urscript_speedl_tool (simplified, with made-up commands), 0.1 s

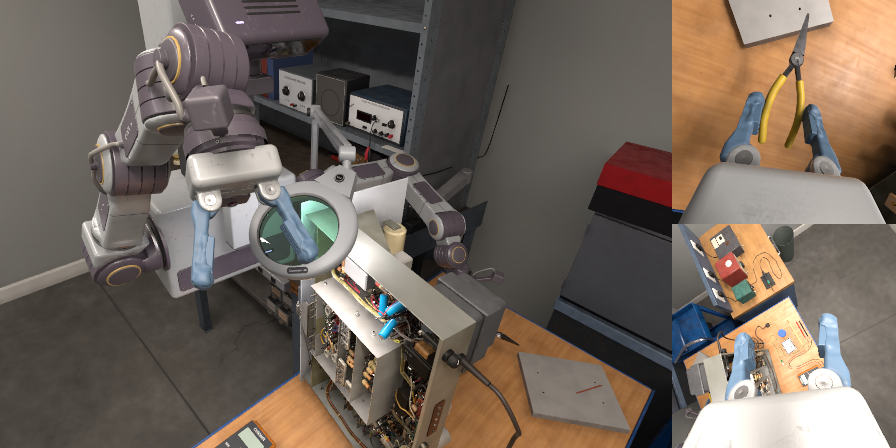R -54 211 278, 32 71 -63, -89 0 -45, 72. L 383 727 758, 45 81 -38, -65 0 -76, 43. Base. Camera 841, 3 53 85, 100 -5 0

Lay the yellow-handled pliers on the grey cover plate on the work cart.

right: speedl(in_tool([0.000, 0.000, 0.000, 0.00, 0.00, 0.00]), a=5)
right: rq_move(0)
left: speedl(in_tool([0.000, 0.000, 0.000, 0.00, 0.00, 0.00]), a=5)
left: rq_move(139)
set_base([-0.064, 0.209, -0.53])
